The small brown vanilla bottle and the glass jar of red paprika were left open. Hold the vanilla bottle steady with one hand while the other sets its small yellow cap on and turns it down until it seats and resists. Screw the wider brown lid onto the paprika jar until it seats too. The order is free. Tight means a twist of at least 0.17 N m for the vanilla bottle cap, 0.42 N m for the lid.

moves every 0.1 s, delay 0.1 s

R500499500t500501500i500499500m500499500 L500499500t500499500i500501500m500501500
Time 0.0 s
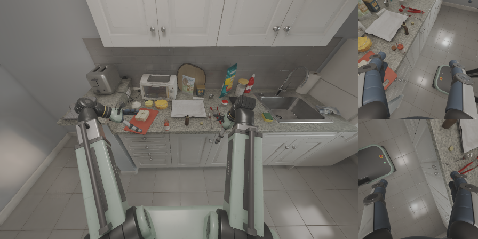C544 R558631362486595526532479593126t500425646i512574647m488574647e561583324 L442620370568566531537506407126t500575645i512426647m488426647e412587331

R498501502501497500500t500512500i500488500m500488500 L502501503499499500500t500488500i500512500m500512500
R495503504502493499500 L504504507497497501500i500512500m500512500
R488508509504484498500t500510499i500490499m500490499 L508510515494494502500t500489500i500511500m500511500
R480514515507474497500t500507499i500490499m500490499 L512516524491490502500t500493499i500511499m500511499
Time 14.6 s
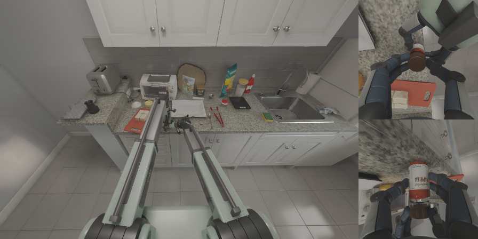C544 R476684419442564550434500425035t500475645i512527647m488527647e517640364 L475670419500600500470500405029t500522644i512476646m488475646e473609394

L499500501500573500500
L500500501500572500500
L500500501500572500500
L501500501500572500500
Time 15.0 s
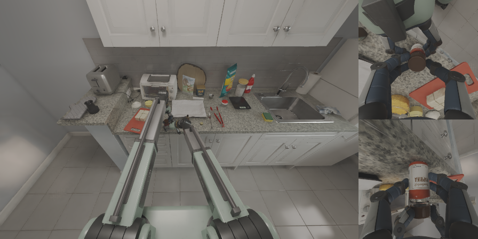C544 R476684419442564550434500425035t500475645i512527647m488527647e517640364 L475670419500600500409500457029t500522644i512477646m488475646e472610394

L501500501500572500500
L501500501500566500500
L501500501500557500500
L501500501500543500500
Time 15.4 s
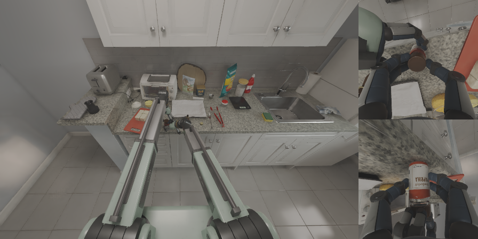C544 R477684419442564551434499425034t500476645i512526647m488527647e517640364 L474670420500600500406500533029t500522644i512476646m488475646e472610395

L501500501500530500500
L502500500500517500500
L502500500
hold
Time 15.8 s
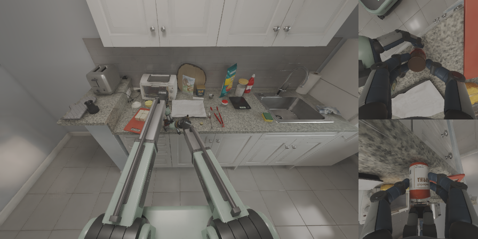C544 R477684419443564551433499426033t500476644i512526647m488528647e517640364 L474670420500600500421499561029t500522644i512477646m488475646e472610395

Rm500474490 L502500500499503499500
hold
hold
hold
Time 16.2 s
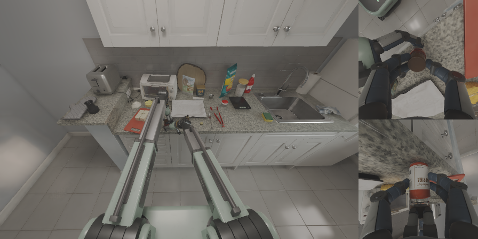C544 R477684419443564551433499426033t500476644i512526647m488528647e517640364 L474670420500600500422500562029t500522644i512477646m488475646e472610395

Rt500514495i500488496m500486496 Lt500486496i500512497m500512497
Rt500500501i500499500m500499500 Lt500501500i500501500m500501500
Rt500498500i500502500m500502500 Lt500502500i500498500m500498500
Rt500497500i500505500m500505500 L502500499500501500500t500503500i500496500m500496500
Rt500490500i500511500m500511500 Lt500510500i500488500m500489500
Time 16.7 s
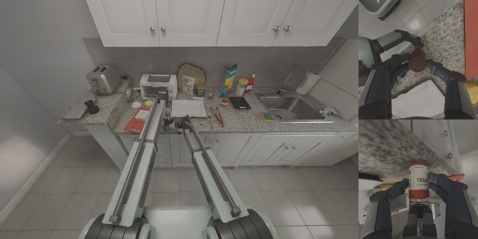C544 R477684419443564551433500426037t500473645i512527647m488528647e517640364 L474670420500600500422500563033t500525645i512477646m488474646e472610395

Rt500484500i500512500m500512499 Lt500518500i500485500m500485500
Rm500508499 Lt500517500m500489500
Rt500493500 Lt500508500m500495500
Rt500499500
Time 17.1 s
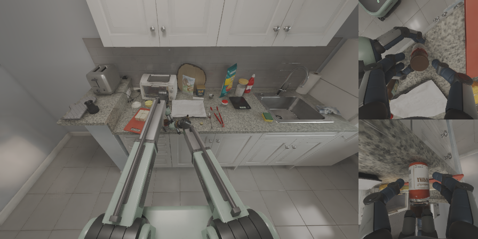C544 R476684419442564550434500425062t500460645i512538647m488539647e517640364 L475670420500600500423500563061t500540645i512463647m488461646e473610395

Lt500499500i500498500
hold
hold
hold
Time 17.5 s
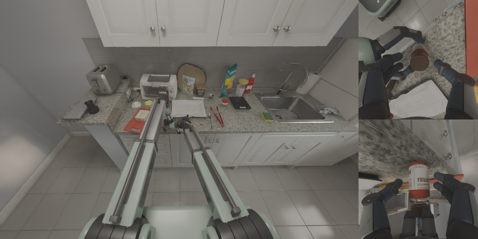C544 R476684419442564550434500425064t500459645i512540647m488540646e517640364 L475670420500600500423500563065t500542645i512460646m488460646e472610395

L500499500
hold
R501499498i500501500 L500497500501500499500t500495500i500505500m500505500
R505498494499501499500 L500492499503499499500
R512496488496502498500 L502486499506498497500t500495500
R523494482493504496500 L505479499511497495500
R534493481491506495500 L509477499515496493500
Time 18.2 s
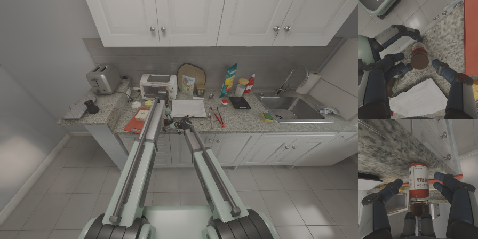C544 R478684417443565550433499425065t500459645i512540647m488540646e518639363 L475668420501600503422499563056t500537645i512464646m488464646e472608393

R543492484489508495500 L513479499517496492500t500497500i500503500m500503500
R549491492488510495500 L517485499517495492500t500500501i500500501m500500501
R553491499487511494500 L521492499517495492500t500500501i500501500m500500501
R557492507486512494500 L524499498516495491500m500499500
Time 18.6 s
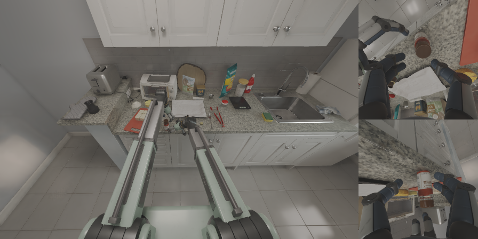C544 R490682412451574546428495431065t500459645i512540647m488540646e525633359 L479661420509598520419495558052t500535645i512466647m488466647e471604383

R560491513486513493500 L526504498515495491500
R563491518486513493500 L527509498514496491500
R564491522486514493500 L528512497514495492500i500499500
R564491525486515492500 L528516496514496492500
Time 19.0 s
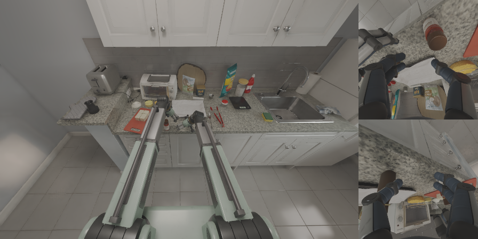C544 R510679415462584540418490443065t500459645i512540647m488540646e535626366 L487662420517591538415494553053t500536646i512466647m488465647e474608373

R563491527487515492500 L529517495513496491500
R560491528487515491500 L527519495513496491500
R557493527488515491500 L527520494513496491500
R552495526488515490500 L526521493512496491500
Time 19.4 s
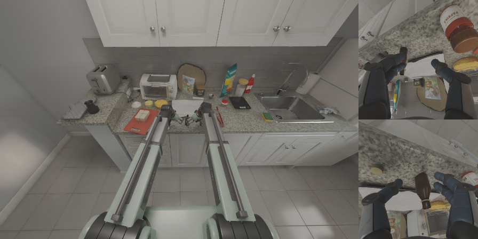C544 R531677424476592532409490459065t500459645i512540647m488540646e545620379 L497668419523583552412494547054t500536646i512466647m488465647e478617363

R545497523489514490500 L526521493512496491500
R536500519490513490500 L525520493511496491500
R525503514492511490500 L522518494510496492500
R515505509493509492500 L518515494508497493500
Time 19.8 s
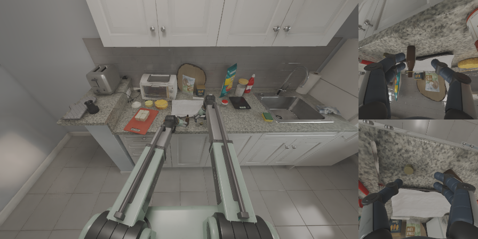C544 R547676431490597522403496476065t500459645i512540647m488540646e551617393 L505675418528572564410497542054t500536646i512466647m488465647e483628355

R508505505495507494500 L513510496506498495500
R503504502497504496500 L508506497504499497500
hold
hold
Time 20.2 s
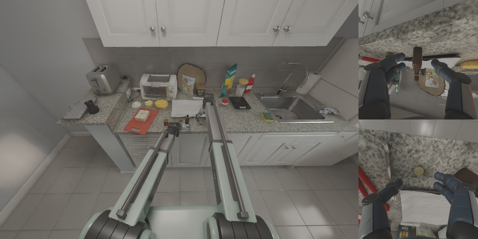C544 R552678434500599516401502484065t500459645i512540647m488540646e550617399 L511679416530565570408500540054t500536646i512466647m488465647e486635350

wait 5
L499500500
hold
hold
hold
R500502500t500505500i500495500m500495500 L501500502
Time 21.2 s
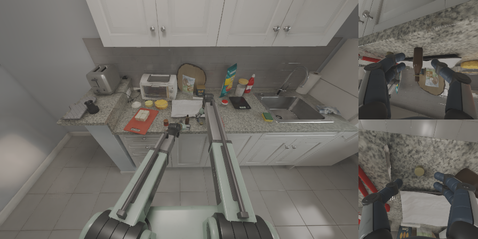C544 R552678434501599515401503485065t500459645i512540647m488540646e550618399 L511679416530564570408500540054t500536646i512466647m488465647e486635350

R500506499 L503502506
R500512499t500505500i500495500m500495500 L506505513
R500517499t500505500i500495500m500495500 L508507518
R500520500t500505500i500495500m500495500 L510507522
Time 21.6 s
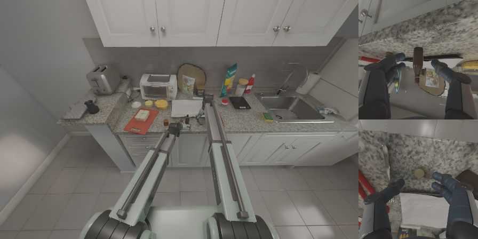C544 R552681433501599515401503485055t500463645i512536647m488536646e550619399 L512680419530564570408500540054t500536646i512466647m488465647e486636352

R499521501t500505500i500495500m500495500 L510507524
R499520502t500505500i500495500m500495500 L510506524
R499516502t500505500i500495500m500495500 L510505524
R500511501t500505500i500495500m500495500 L509503521
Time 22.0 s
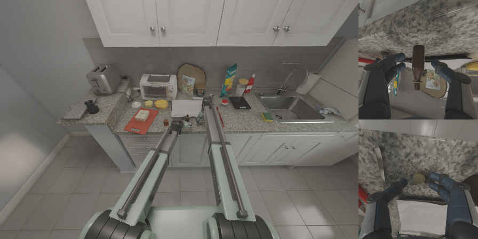C544 R552688434501599515401503485044t500469645i512530647m488530647e550625399 L515683427530564570408500540054t500536646i512466647m488465647e490638359

R500507500t500505500i500495500m500495500 L508502518
Rt500505500i500495500m500495500 L506501513
Rt500504500i500495500m500495500 L504500508
Rt500504500i500495500m500495500 L502500504
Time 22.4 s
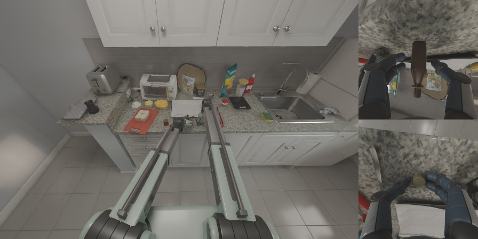C544 R552690434500599515401503485032t500475645i512525647m488524647e550628400 L518684433530564570408500540054t500536646i512466647m488465647e492640366

Rt500504500i500495500m500495500
Rt500504500i500495500m500495500
Rt500504500i500495500m500495500
Rt500504500i500495500m500495500
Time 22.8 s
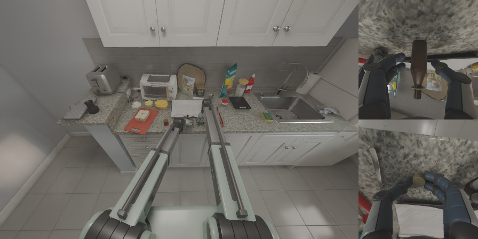C544 R552691434500599515401503485023t500480645i512521647m488519647e550628400 L518684433530564570408500540054t500536646i512466647m488465647e493640367

Rt500499500i500495500m500500499
R500497500499499500500t500499500i500495500m500501500 Lt500494499i500505500m500505500
R500493500499496500500t500504499i500498499m500497499
R497483499499491500500t500510497i500496498m500493498 Lt500494500i500505500m500505500
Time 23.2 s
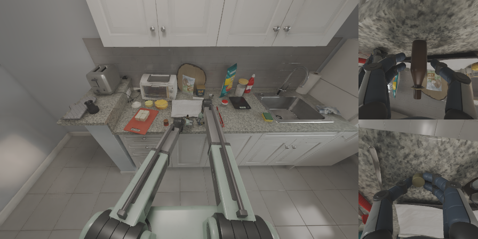C544 R552690434500599515401503484022t500479646i512517647m488518647e550628400 L518684433530564570408500540049t500533646i512467647m488467647e493640367

R492470497499485499500t500511497i500496498m500492498 Lt500495500i500505500m500505500
R486460495499479499500t500508497m500494498 Lt500495500i500505500m500505500
R480455493499475499500t500508497i500494498m500493498 Lt500495500i500505500m500505500
R474453491499472500500 Lt500495500i500505500m500505500
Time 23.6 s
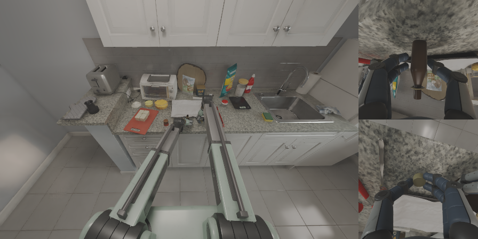C544 R549681433499599513406503467018t500482645i512518647m488517646e549621400 L518684433530564570408500540037t500527645i512473647m488473647e493640367

R469451489499471500500 Lt500495500i500505500m500505500
R465450488499470500500 Lt500495500i500505500m500505500
R463450487499470500500 Lt500499500i500505500m500505500
R463451487500470500500 L502497498t500497499i500502499m500502499
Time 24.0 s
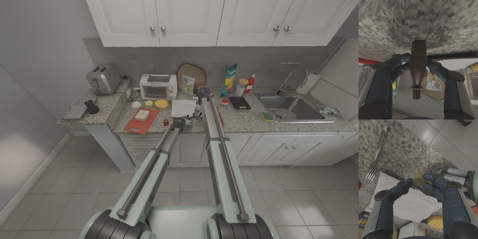C544 R539665430495599511422503438018t500482645i512518647m488517646e543608398 L518684433530564570408500540029t500523646i512478647m488477647e493640367

R464452487500470501500 L506495495t500492497i500505498m500505498
R467459488500471501500 L508494486t500487495i500507497m500507497
R470469489500471501500 L507495473t500487495i500508497m500508497
R476487491501473501500 L503497468m500509498
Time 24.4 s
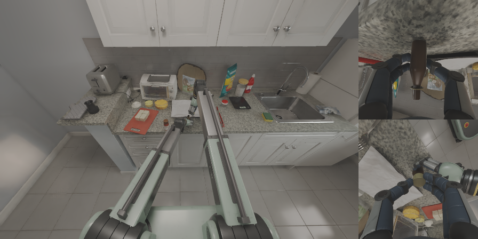C544 R527651426491599509447503415018t500482645i512518647m488517646e535595396 L520683431530564570408500540027t500522645i512478646m488478646e494639366

R482507494501476501500 L499499471i500509498
R489523496501482501500 L497501481t500489497
R494533498500487501500 L498503490m500509497
R498533499500492501500 L499503496
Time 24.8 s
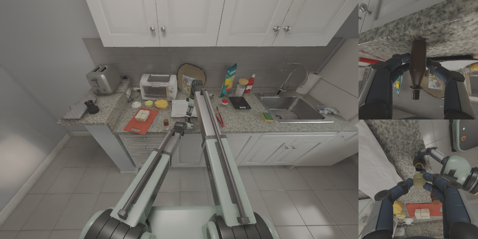C544 R521653424488599507471503404018t500482645i512518647m488517646e531595395 L520683422530564570408500540027t500522645i512478646m488478647e494639357

R499526499
R500516499
hold
hold
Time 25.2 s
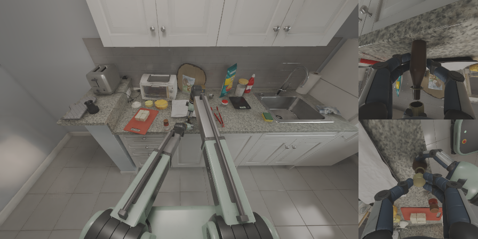C544 R521661424487599506476503403018t500482645i512518647m488517646e531603395 L520684422530564570408500540027t500522645i512479647m488478646e494639356

hold
R500500500
hold
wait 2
R500500498
